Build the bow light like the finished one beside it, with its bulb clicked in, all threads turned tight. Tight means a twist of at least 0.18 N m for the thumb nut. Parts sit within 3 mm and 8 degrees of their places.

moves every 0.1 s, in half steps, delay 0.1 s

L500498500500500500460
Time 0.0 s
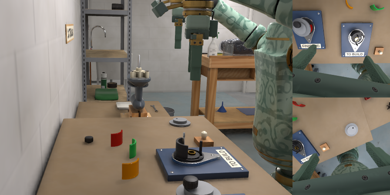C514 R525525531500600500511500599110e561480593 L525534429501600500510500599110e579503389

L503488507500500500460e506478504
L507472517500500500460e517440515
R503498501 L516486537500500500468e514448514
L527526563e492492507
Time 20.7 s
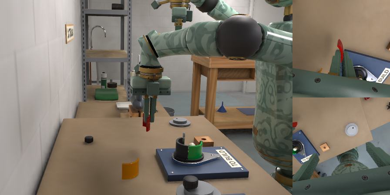C514 R525524531500600500511500599110e561480593 L504575473499600500596501527005e545511417

L593472451499412498500
L590474454501416497500
L583486459501426497500
L570498464499444496500
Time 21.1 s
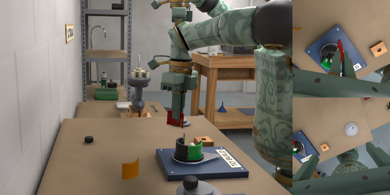C514 R525525531500600500511500599110e561480593 L523569463499600500561501579005e558504403

L548514475499466496500
L529524487499484498500
L513518495500494500500
hold
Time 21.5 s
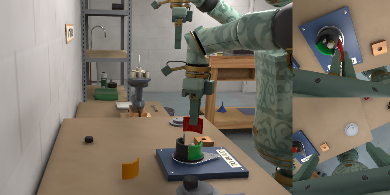C514 R525525531500600500511500599110e561480593 L532573459500600500542500591005e566505397

hold
hold
L500516500500502500500
L500532500500504500500
L499540498500504500500
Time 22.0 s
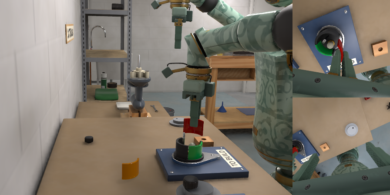C514 R525524531500600500511500599110e561480593 L532574459500600500542500591005e566506396

L499540496500504500500
L499536496
L499530498
L500524500
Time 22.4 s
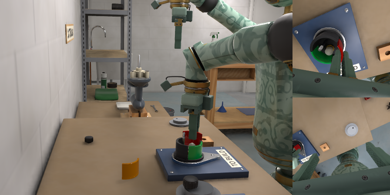C514 R525525531500600500511500599110e561480593 L532583458500600500544500590005e564510396

L500518500
L500508500
hold
hold
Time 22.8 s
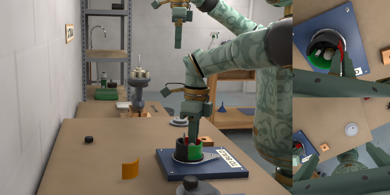C514 R526524531500600500511500599110e561480593 L532587458500600500544500590005e563512397

L502502499500500500510
L502502499500500500508
hold
hold
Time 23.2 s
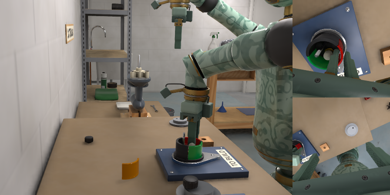C514 R525525531500600500511500599110e561480593 L532587458500600500544500590013e563512396

L501496502
L501484502
L500466500
L502446499
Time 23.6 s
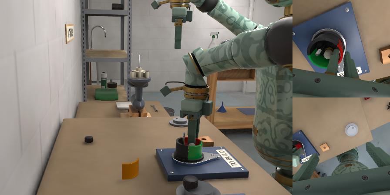C514 R525525531500600500511500599110e561480593 L532585458500600500544500590013e564511397

L502430499
L502416499e517458500
L502412499
L503426501
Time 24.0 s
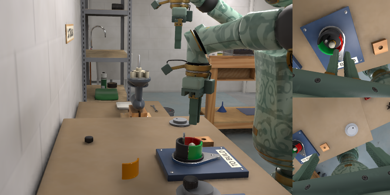C514 R525525531500600500511500599110e561480593 L532569458500600500544500590013e567505396

L501448502
L500474500
hold
hold
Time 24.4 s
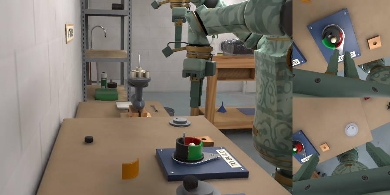C514 R525524531500600500511500599110e561480593 L532559458500600500544500590013e569499396

hold
B501498500
B505493499
B510486499
B515479499
